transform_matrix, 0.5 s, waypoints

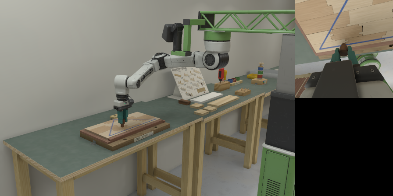R 677 373 114, 0 0 -100, 4 -100 0, 27. Base. Camera -535 1408 677, 68 -69 -26, -71 -70 1
matrix: 0.999 0.036 0.003 0.677 0.036 -0.999 0.000 0.373 0.003 0.000 -1.000 0.114; gripper: 0.027
base: 0.000 0.000 0.000

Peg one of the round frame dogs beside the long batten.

matrix: 0.999 0.037 0.000 0.612 0.037 -0.999 0.003 0.413 0.000 -0.003 -1.000 0.097; gripper: 0.000
